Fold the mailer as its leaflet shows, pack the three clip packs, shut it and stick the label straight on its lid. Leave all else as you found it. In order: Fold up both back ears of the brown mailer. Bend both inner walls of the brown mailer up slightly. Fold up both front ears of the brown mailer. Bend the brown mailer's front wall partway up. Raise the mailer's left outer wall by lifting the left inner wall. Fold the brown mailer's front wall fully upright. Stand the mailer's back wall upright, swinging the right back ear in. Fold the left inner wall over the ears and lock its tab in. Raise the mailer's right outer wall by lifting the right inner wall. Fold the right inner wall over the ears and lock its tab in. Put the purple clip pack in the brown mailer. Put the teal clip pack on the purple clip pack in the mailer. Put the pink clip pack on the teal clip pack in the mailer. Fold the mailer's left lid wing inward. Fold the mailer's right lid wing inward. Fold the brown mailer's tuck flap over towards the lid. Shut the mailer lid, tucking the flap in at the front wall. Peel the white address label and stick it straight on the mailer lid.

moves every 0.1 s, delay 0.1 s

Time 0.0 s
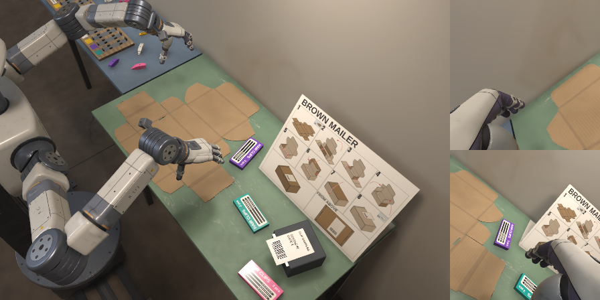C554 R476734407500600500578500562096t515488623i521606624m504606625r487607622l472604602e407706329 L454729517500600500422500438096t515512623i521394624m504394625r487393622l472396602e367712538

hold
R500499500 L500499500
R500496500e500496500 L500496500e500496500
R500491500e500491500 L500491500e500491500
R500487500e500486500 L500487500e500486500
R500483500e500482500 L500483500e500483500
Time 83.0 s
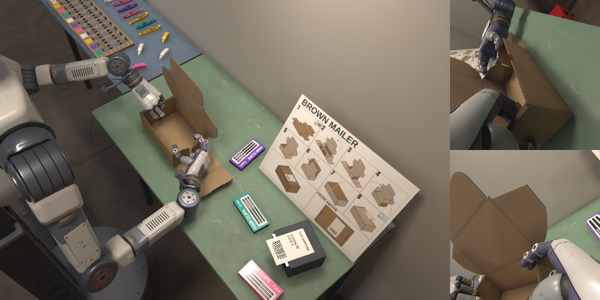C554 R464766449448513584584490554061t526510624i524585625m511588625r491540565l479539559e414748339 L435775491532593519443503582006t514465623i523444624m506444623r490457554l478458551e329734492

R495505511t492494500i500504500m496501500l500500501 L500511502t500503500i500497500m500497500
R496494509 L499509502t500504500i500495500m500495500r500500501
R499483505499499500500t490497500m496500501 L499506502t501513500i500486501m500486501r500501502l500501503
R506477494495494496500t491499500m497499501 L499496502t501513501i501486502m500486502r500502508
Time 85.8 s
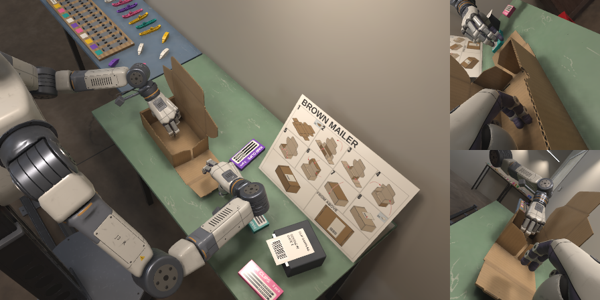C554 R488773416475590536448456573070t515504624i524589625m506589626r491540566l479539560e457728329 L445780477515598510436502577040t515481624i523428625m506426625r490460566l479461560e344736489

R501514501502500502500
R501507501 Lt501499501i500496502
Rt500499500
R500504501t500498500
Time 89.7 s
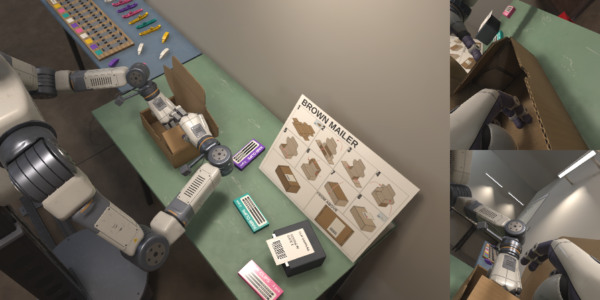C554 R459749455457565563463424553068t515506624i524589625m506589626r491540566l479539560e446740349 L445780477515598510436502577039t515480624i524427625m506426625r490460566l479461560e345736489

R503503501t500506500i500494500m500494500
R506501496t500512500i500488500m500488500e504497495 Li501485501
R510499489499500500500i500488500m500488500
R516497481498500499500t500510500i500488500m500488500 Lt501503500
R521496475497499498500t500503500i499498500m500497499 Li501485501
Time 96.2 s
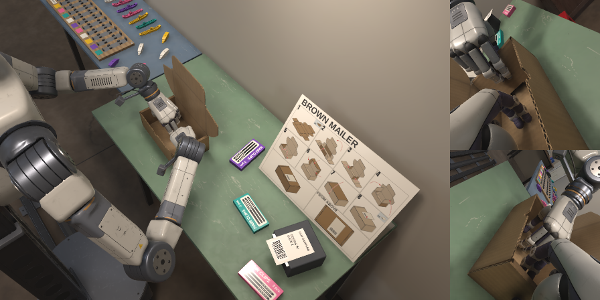C554 R464772448522593529443489581029t515526624i524571626m506568626r490540566l478539560e451736338 L445780477515598510436502577043t518483624i524424625m506425626r491460566l479461559e345736489

R504502498497500499500t502520494i498488497m499490496r500500497l501500497 L498515501t502505501
R504502498497500498500t502526490i498484495m499486494 Lt501504501i500492501
R504501499t502521492i498488496r500500497l501500497 Lt500502501i501496501
R504501499498500499500t502520492i499486496m500488495r500500497l501500497 Li501498501
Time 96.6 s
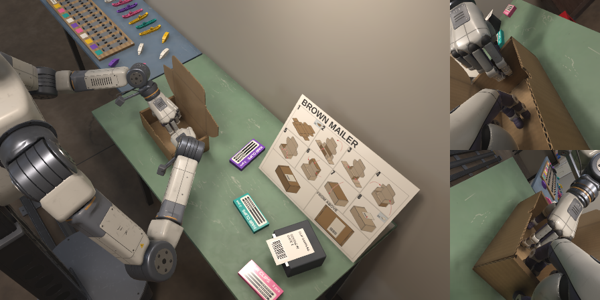C554 R465773447525594525443494582015t516534622i523566625m506564624r490540563l479539557e452735338 L446780477515598510436502577048t518485624i523418626m506425626r491460566l479461559e345736489

R504501498498500499500t502519493r500500497 Lt499501501i501499500
R504501498498500499500m500487495r500500497l500500498 L498515501t499500501i501501500
R504501498i498486496r500500497l500500498 Lt498500501i501503500
R504500498l500500498 Li501505500
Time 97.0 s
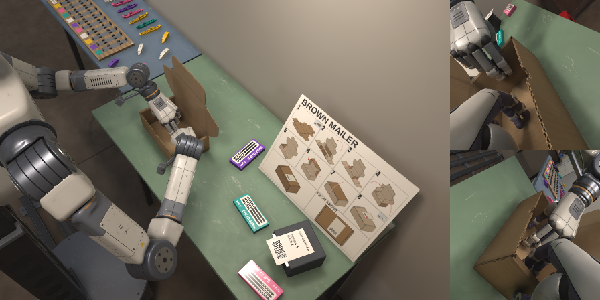C554 R465773447526594523442495582015t516535622i524566625m506565624r491540560l479539555e452735339 L445780477515598510435502576047t518484625i523417626m506425626r491460566l479461559e345736489

R504499498 Lt497499500i501507500
R504498499r499501498l500501499 L498514502t497499500i501508500
Lt497498500i501510499
Li501511499
Rt500518493r500501499l500501499 Lt496497499i501512498
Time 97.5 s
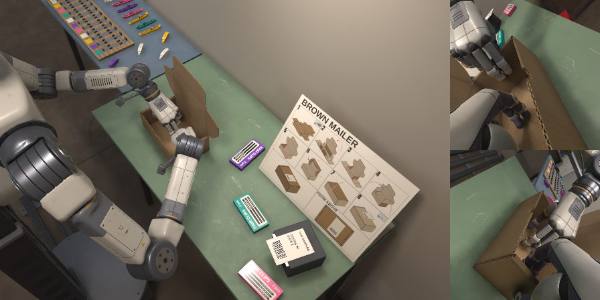C554 R465773446525594523442496582015t517535623i524566625m507565625r490540557l479540552e453735339 L446780477515598510435502576047t517484625i524418626m506425626r491460566l479461559e345736489

Lt496496499i500512499
Li500512499
R503498500r500502499l500501499 Lt496495500i499512499
R503496500
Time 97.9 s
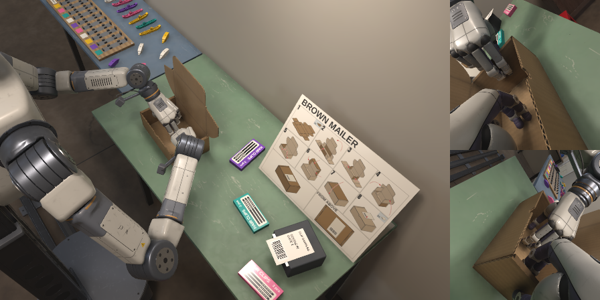C554 R465773446525594523442496582015t517535623i524566625m507565625r490541556l478541551e453735339 L446780477515598510435502576044t515483624i524422625m506425626r491460566l479461559e345736488

R503495500 L497514503t499496500i499512499
R503493500
R503493500
R503492501 Lt501496499
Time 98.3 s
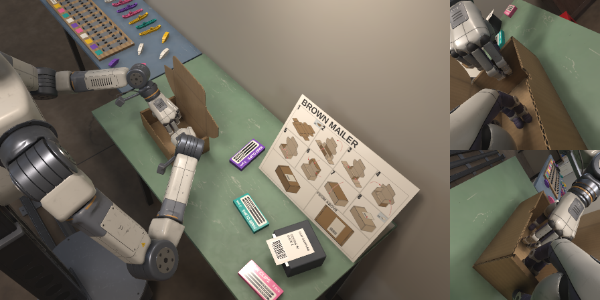C554 R465772446525594522442496582014t517536623i524566625m507565625r490543556l478542551e453735339 L446780477515598509435503576041t513481625i524426625m506425626r491460566l479461559e345736488

R503493501t499519493i497483495m499484494
Rt499519492
Ri498485495 Lt502498500i499508499
Rt500520491i498486495m498486494 L496514504i499507499
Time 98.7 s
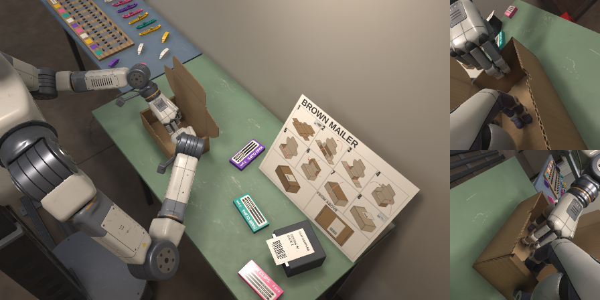C554 R466772446526594522442496582010t516537623i523563625m507562625r490543556l478542551e453734339 L446780476516598509436503576038t513479624i524427625m506425626r491460566l479461559e345736488

Lt503499501
hold
Rt500517493i499491497m500489495 Lt504500501i500506500
R502497502t499513495i500493498m500491496 Lt504500500
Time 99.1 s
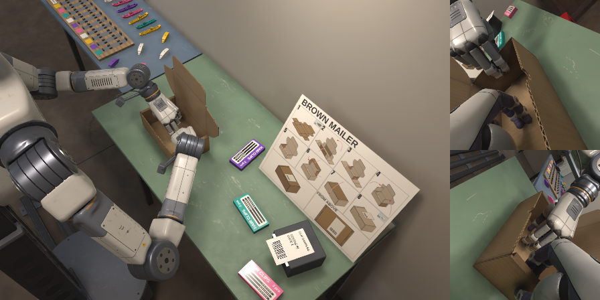C554 R466772446526594522442497582004t516539622i523558624m506558624r490543556l478542551e453734339 L446780476516598509436503577038t513479624i523427625m506425626r491460566l479461559e345736488

R502500502t499510497i500494499m500492497 Lt505501500
R501503501t498509497i500495499m500493497
R501506501t498508498i499496499m500494498
R502510501t498507498i499497499m500495498 Lt505502500i500505500
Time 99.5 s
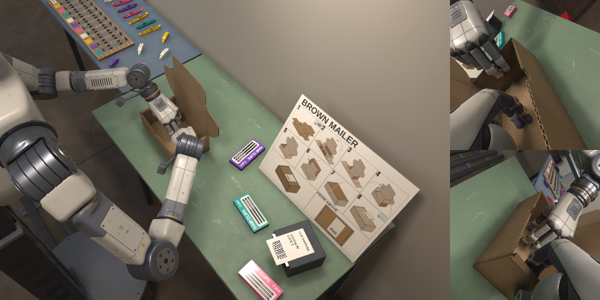C554 R466772446526594523442496582005t515538623i524558625m507558624r490543556l478542551e453734338 L446780477516598509436503577038t514479624i524427625m506425626r491460566l479461559e345736488

R502513501t498506498
R502515501499500500500t499506498i500498499m499496498 L497515504t505502501
R502515500t501506498 Lt504502501
R502516500t502506498 L496516504
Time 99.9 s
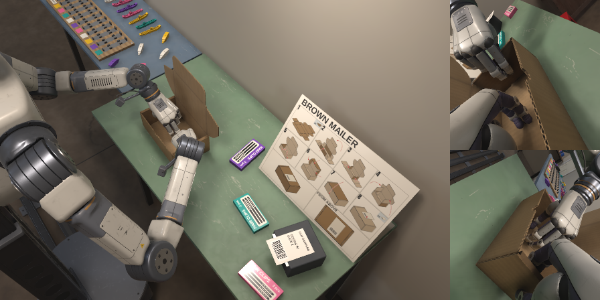C554 R466774446526594523442496582005t513538623i523558625m507558624r490543556l478542551e452735338 L446780477516598509436503577039t515480624i524427625m506425626r491460566l479461559e345736488

R502518500m500497499 Lt504503501i500505500
R502520499t503507498i499497499
R502520499 L497516504t504504501i500505500
R502520498t503507498
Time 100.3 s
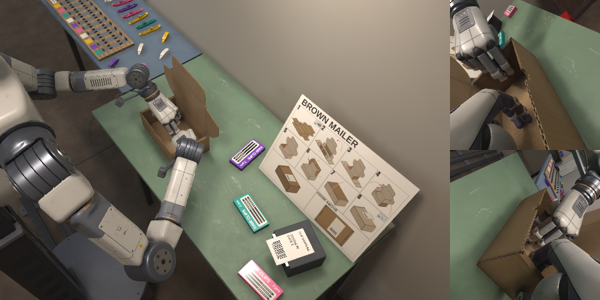C554 R466775446528593525442495582005t513537623i523557624m506557624r490544555l478542550e452735338 L446780477516598510436503576038t515479624i524426626m506425626r491460566l479461559e345736488

Lt504505501i500504500
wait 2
R502518498t501504499i500499500m500499500 Lt504506501
R502516498t500501500i500501500m500500501r500500501 L497514504
R502514498t500498500i500502500m500502500 L497504504
R502512498t500496500i500504500m500504500 L497491503t504507501
R502510498t501488500i500511501m500512500r500498502l500499501 L498471502t502505500i501503499
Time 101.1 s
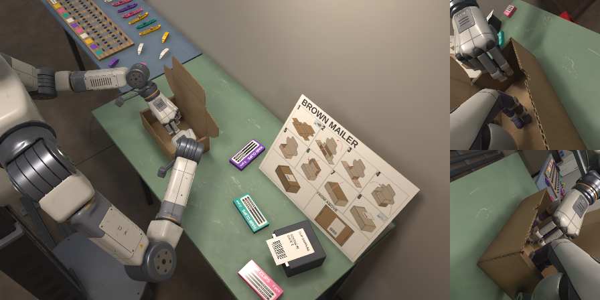C554 R466775446528593525442496582007t513536623i523558624m506558624r490544554l478542550e452735338 L445780477516598510436502576039t516480625i523426626m506425626r491460566l479461559e345736489

R502507498t501474500i500523501m500519501r500498505l500499503 L500451501t498499500i500498500
R502497498t501474501i500523501m500524501r500497511l501498506 L498445501499498501500t497496499i500496500
R502488499i500518500m500519501r499499510l501499505 L495446504497494503500
R501481501r500499506 L487462513493487506500t498497499i500498500
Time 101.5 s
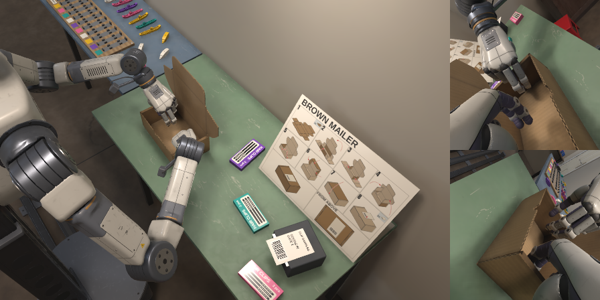C554 R466774446527594523442497582049t514513624i523579625m506577625r490541559l478540553e453735338 L444762477514599510435501576042t517484625i524428625m506425626r491460566l479461559e345732494

R499477500r500500503l500500502e504498502 L480480520489480508500t499499500
R499471500 L476492522487477509500
R504466501t501500500i500501500l500500502 L477495522487476509500e480502499
R526474501497497502500 L478496523487476509500
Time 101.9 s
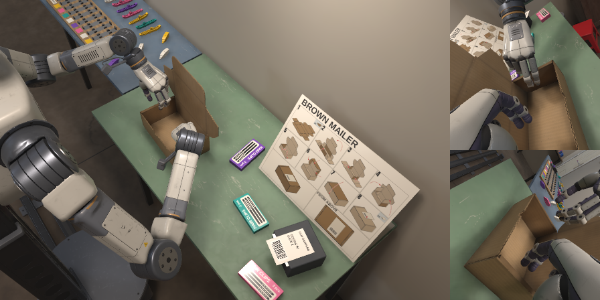C554 R467764446526594523443496582067t514505624i523587625m506588625r490540566l478540557e455733339 L436751484502600498417503556040t515481624i524426625m506425626r491460566l479461559e340730497

R548489502495494504500 L480497522487477509500
R562499503495492505500l501500501 L481499524486476508500
R564505503494491505500 L483501524486476506500
R562506503494492504500l500499501 L484501523485477504500
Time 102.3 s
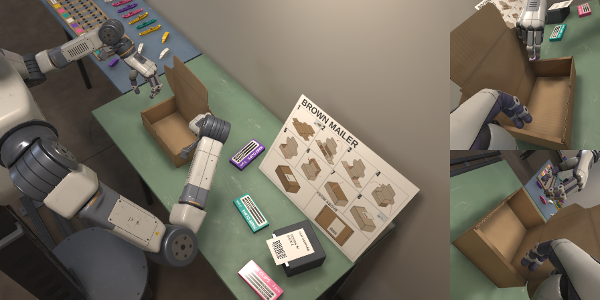C554 R484757447520596519437498577067t515506624i523588625m506588625r490540566l478540558e466726346 L426749493494597477402500522040t515481625i524426625m506425626r491460566l479461559e331730497

R555506503495493503500l500499501 L487502523485477502500
R545506501496495503500 L489504523485476501500
R532504500497496502500 L489505522484477501500
R516503500 L490504520485479501500
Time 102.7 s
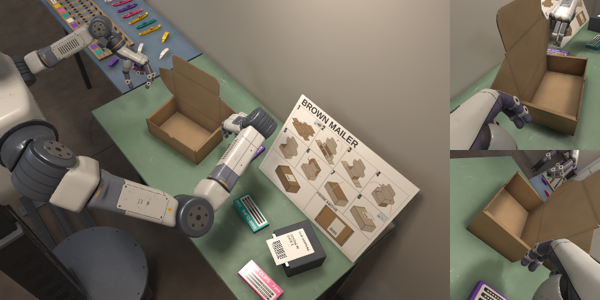C554 R508760448512598514429499570067t515506624i523588625m506588625r490540566l479539560e475717361 L421749502503589454401497487040t515481625i524426625m506425626r491460566l479461559e322731494

L491504519487480500500
L493503514490484500500
L495502510493489500500
L498501505496494500500
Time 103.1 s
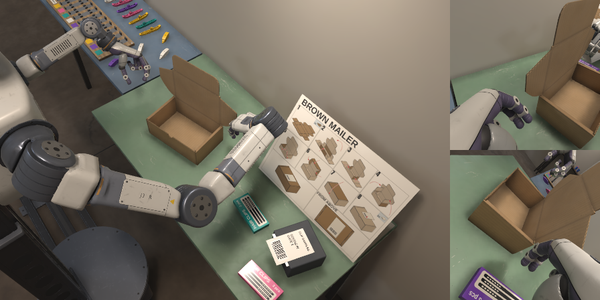C554 R512760448512598513427500569067t515506624i523588625m506588625r490540566l479539560e476715365 L417750509517579441408492462040t515481625i524426625m506425626r491460566l479461559e317733490

hold
hold
hold
hold
hold
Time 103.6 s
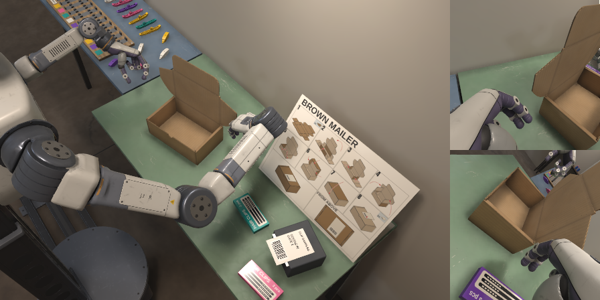C554 R512760448512598513427500569067t515506624i523588625m506588625r490540566l479539560e476715365 L417751511522576439411490455040t515481625i524426625m506425626r491460566l479461559e316734489

R499499499 L499500500
R498498498 L498499499
R498498498
hold
hold
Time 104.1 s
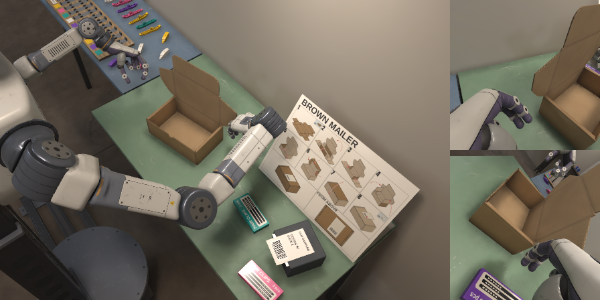C554 R511760447512598513427500569067t515506624i523588625m506588625r490540566l479539560e476715364 L416750511522576439411490455040t515481625i524426625m506425626r491460566l479461559e316733489

hold
Li500499500
Lt500505501i500492502m500497501r499500503l500500501
Lt500516501i499485501m499487501r499500519l501504509
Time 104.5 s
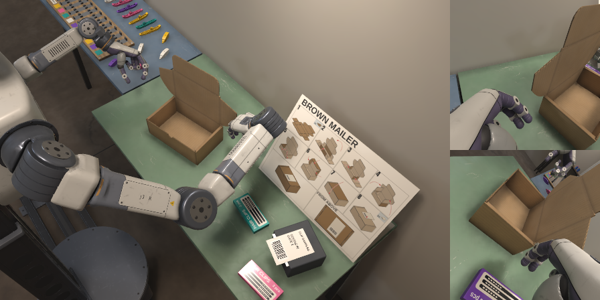C554 R511760447512598513427500569067t515506624i523588625m506588625r490540566l479539560e476715364 L416750511522576439411489455040t515481625i524426625m506425626r491460566l479461559e316733489

Lt500524500i498475500m499476501r497479547l500495534
Lt500524498i497477497m498475499r495446552l496465547
Lt500517497i498485497m498481498r498442535l490436533
Lr500457509l492443510
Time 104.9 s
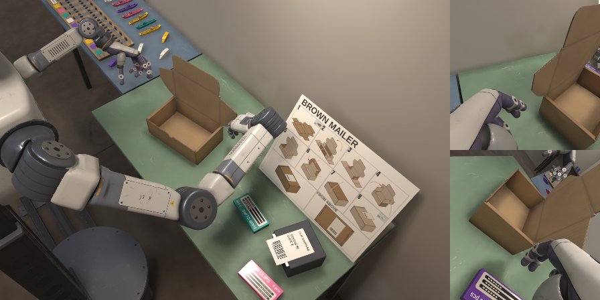C554 R511760447512598513427500569067t515506624i523588625m506588625r490540566l479539560e476715364 L416750511522576439411490455087t515504625i522400626m505403627r488442613l479456594e316733489

Lr502482499l498469495
Lr501488498l501490496
Li500497499r500493499l501495497
Ll500496498
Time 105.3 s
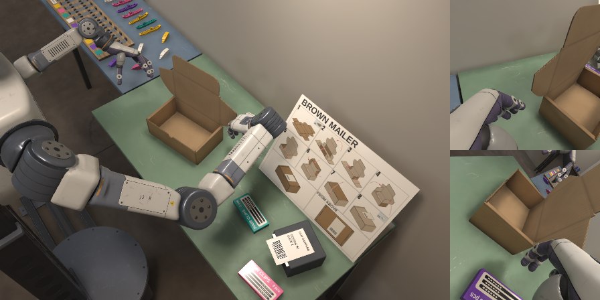C554 R511760447512598513427500569067t515506624i523588625m506588625r490540566l479539560e476715364 L416750511522576439411490455096t515512623i521397625m504394625r488395622l472398604e316733489

hold
hold
hold
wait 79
R499510498
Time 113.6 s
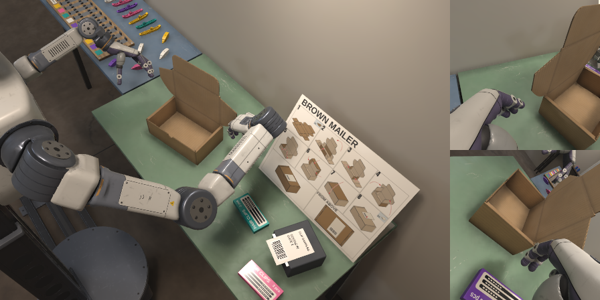C554 R511760447512598513427500569067t515506624i523588625m506588625r490540566l479539560e476715364 L416750511522576439411490455096t515512623i521394624m504394625r488394622l472395602e316733489

R498520496
R497529495
R498533496
R500532499
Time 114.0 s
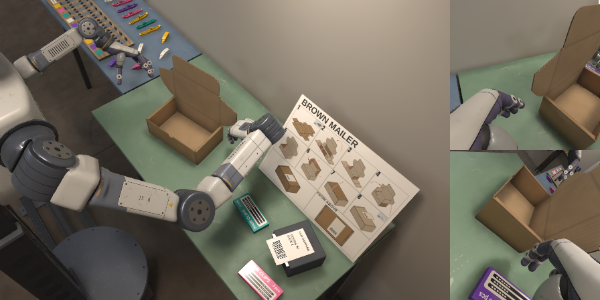C554 R510767446512598513427500569067t515506624i523588625m506588625r490540566l479539560e474718363 L416750511522576439411490455096t515512623i521394624m504394625r488394622l472395602e316733489

R502527502
R503520503
R502514503
R501507501
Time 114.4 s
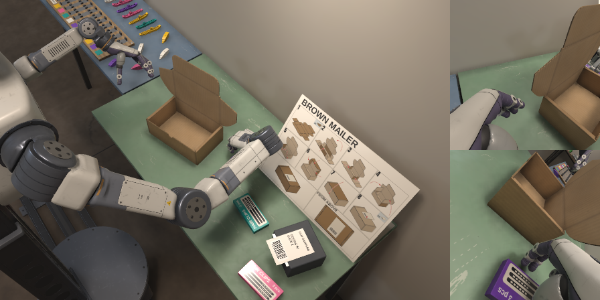C554 R511779446512598513427500569067t515506624i523588625m506588625r490540566l479539560e472720367 L416750511522576439411490455096t515512623i521394624m504394625r488394622l472395602e316733489

hold
hold
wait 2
Rt500509500i500491500m500492500
Rt500504500i500498500m500499500
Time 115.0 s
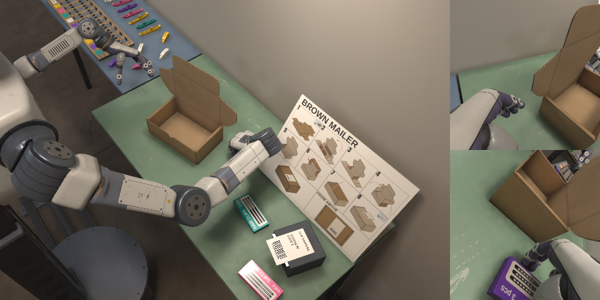C554 R511781446512598513427500569067t515506624i523588625m506588625r490540566l479539560e472720368 L416750511522576439411490455096t515512623i521394624m504394625r488394622l472395602e316733489

Rt500501500i500499500m500499500
Rt500504500i500495500m500495500
Ri500495500m500495500
Ri500495500m500495500
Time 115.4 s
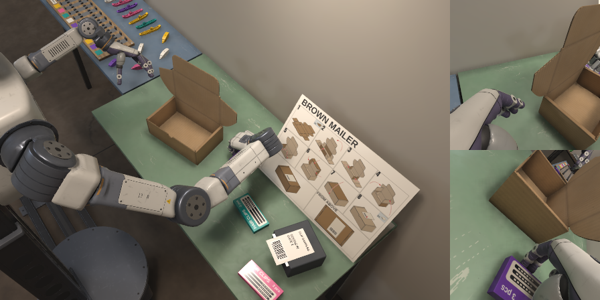C554 R511781446512598513427500569056t515511624i523582625m506582626r490540566l479539560e472720368 L416750511522576439411490455096t515512623i521394624m504394625r488394622l472395602e316733489

Rt500501500i500499500m500499500
Rt500508500i500496500m500496499r500500499l500500499
Rt501515498i500493499m500493498r500500497l501500497
Rt501518498i500492499m500492498
Ri499492499r500500497l501501497
Rt501518497i499490499m499490498r500500497l501500497
Rl500500498
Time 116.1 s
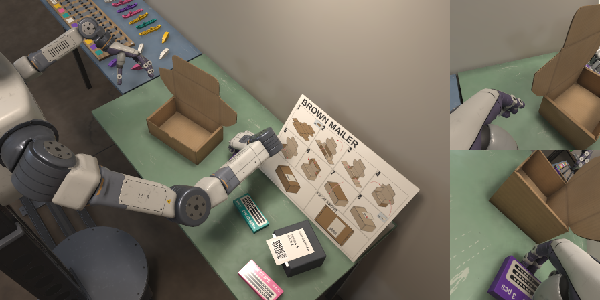C554 R511781446512598513427500569051t515514624i524580625m507580625r490540563l479539557e472720368 L416750511522576439411490455096t515512623i521394624m504394625r488394622l472395602e316733489

Rr500500497l500500498
hold
Rm500491498r500501497l500501498
R500498500
R500490499
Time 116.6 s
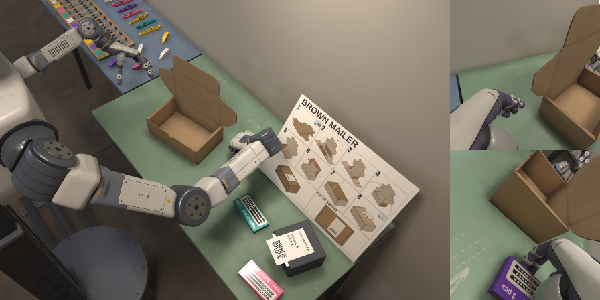C554 R511781446512598513427500569050t515514624i523579625m506579625r490540559l479540553e472720368 L416750511522576439411490455096t515512623i521394624m504394625r488394622l472395602e316733489

R499481498r500501498l500501498
R497472497
R495466495500503500500
R493467494500512500500r499501499l500501500
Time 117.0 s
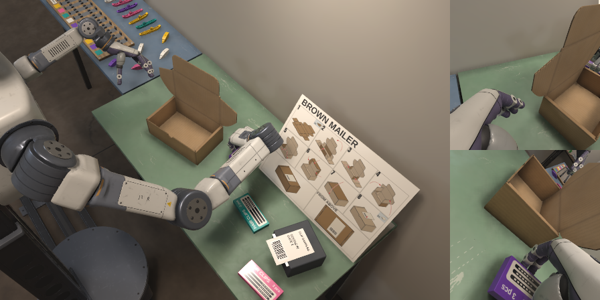C554 R511775446512598513427500569050t515514624i523579625m506579625r490541557l478541552e473719364 L416750511522576439411490455096t515512623i521394624m504394625r488394622l472395602e316733489

R491473493500519501500
R490483493500524501500
R490491493500525500500
R490494494500526500500
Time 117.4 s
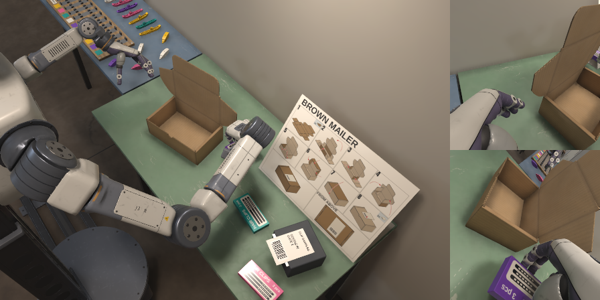C554 R507762443515598509447500585050t515514624i523579625m506579625r490542556l478542551e472721352 L416750511522576439411490455096t515512623i521394624m504394625r488394622l472395602e316733489

R491494495500526500500
R491494494500526500500
R491493494501526500500
R491494494500526500500
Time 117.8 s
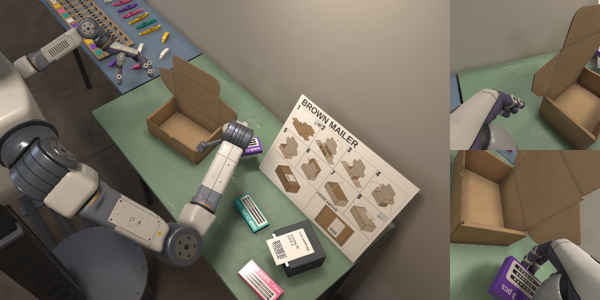C554 R503759440517598503483500599050t515514624i523579625m506579625r490542556l478542551e467724343 L416750511522576439411490455096t515512623i521394624m504394625r488394622l472395602e316733489

R491494494500525500500
R491494495500526501500
R490494496500526501500
R487494498500526500500
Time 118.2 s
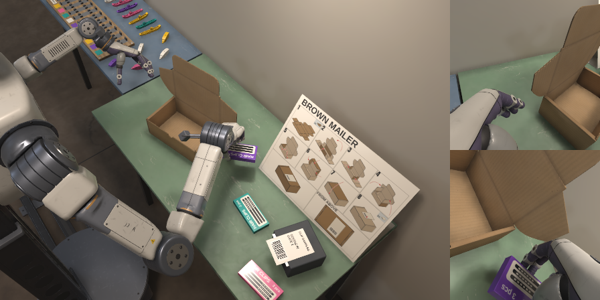C554 R499756437517598496522500598050t515514624i523579625m506579625r490542556l478542551e461729340 L416750511522576439411490455096t515512623i521394624m504394625r488394622l472395602e316733489

R482494504500525500500e481518519
R472496517499522500500
R464498530499517500500
R460499539499509500500
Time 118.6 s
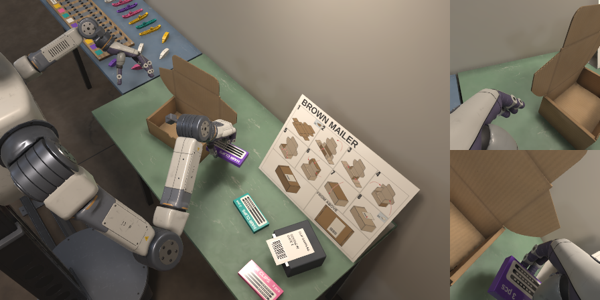C554 R491754439514599491555500583050t515514624i523579625m506579625r490542556l478542551e454736348 L416750510522576439411490455096t515512623i521394624m504394625r488394622l472395602e316733489

R458501543
R458502544e486504541
R460501543e500495537
R463501540e509489533
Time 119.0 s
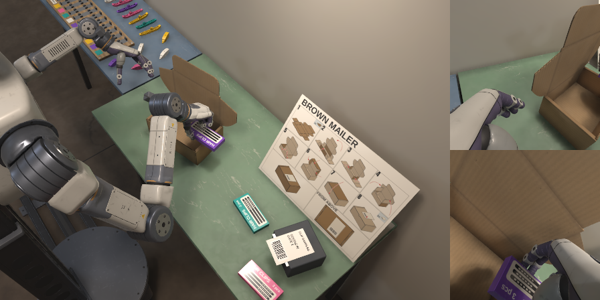C554 R473754457513599489562500578050t515514624i523579625m506579625r490542556l478542551e446740367 L416750511522576439411489455096t515512623i521394624m504394625r488394622l472395602e316733489

R467502535e501492531
R475502527e492497525
R482501518501500500500e491500517
R491500509
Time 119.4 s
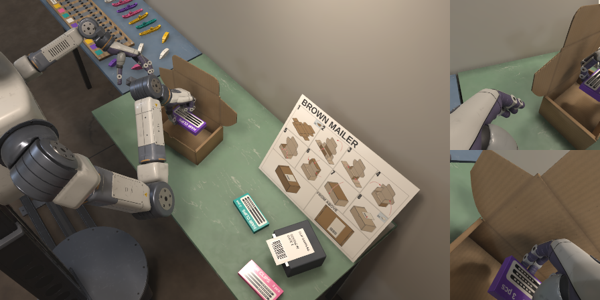C554 R460755470513598489562501578050t515514624i523579625m506579625r490542556l478542551e446737381 L416750511522576439411489455096t515512623i521394624m504394625r488394622l472395602e316733489

hold
hold
hold
R500501500
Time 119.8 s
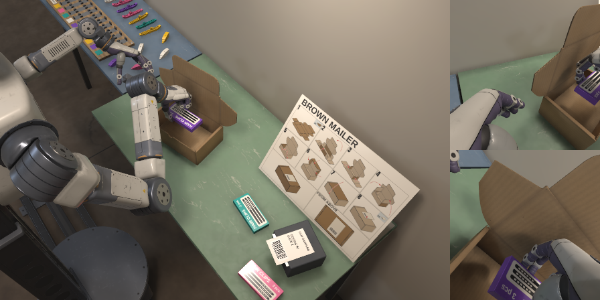C554 R456755474514598489562500578050t515514624i523579625m506579625r490542556l478542551e445737383 L416750511522576439411490455096t515512623i521394624m504394625r488394622l472395602e316733489

R500509500
R501518500
R501528501 L500500500
R501534501
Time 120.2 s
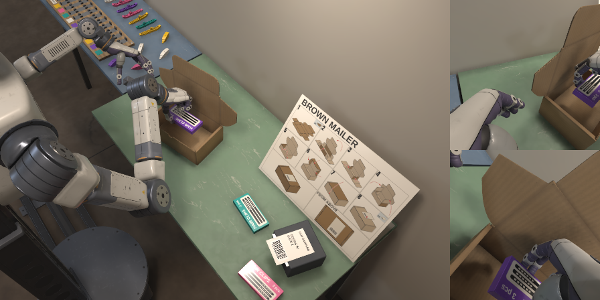C554 R456759474514599489562500578050t515514624i523579625m506579625r490542556l478542551e444738382 L416750511522576439411490455096t515512623i521394624m504394625r488394622l472395602e316733489

R501535501
R501533501
R501525500
R501518500
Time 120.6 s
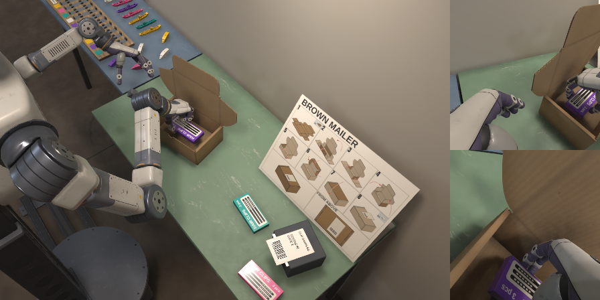C554 R457773475513599489562500578050t515514624i523579625m506579625r490542556l478542551e442740379 L416750511522576439411490455096t515512623i521394624m504394625r488394622l472395602e316733489

R500513500
R499509500
R500504500
hold
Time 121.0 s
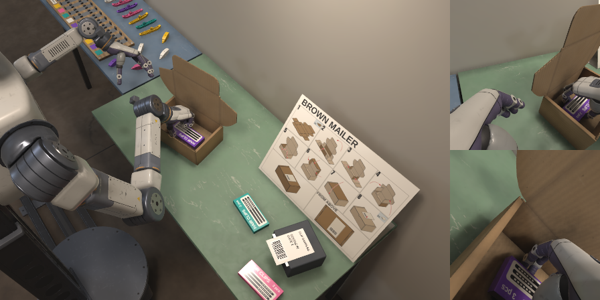C554 R457780475513599489562500578050t515514624i523579625m506579625r490542556l478542551e440741377 L416750511522576439411490455096t515512623i521394624m504394625r488394622l472395602e316733489

hold
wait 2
Rt500515498i499492499m500493499r500501500
Rt500506500i500497500m500497500
Rt500499500i500501500m500501500r500499500
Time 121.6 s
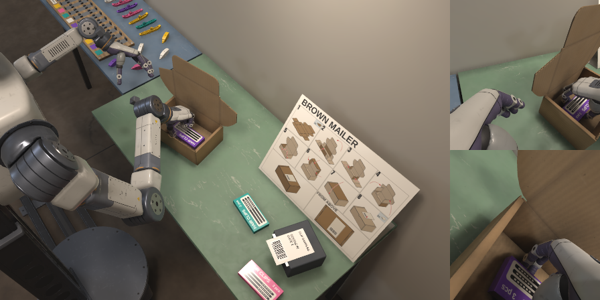C554 R457780475514599490562500578050t515514624i523579625m506580625r490543556l478542551e440741377 L416750511522576439411490455096t515512623i521394624m504394625r488394622l472395602e316733489

Rt500497500i500503500m500503500r500499500
Rt500496500i500505500m500505500
Rt500492500i500509500m500508500r500499502l501498502
Rt500494500i500506500m500506500r500499506l500499503
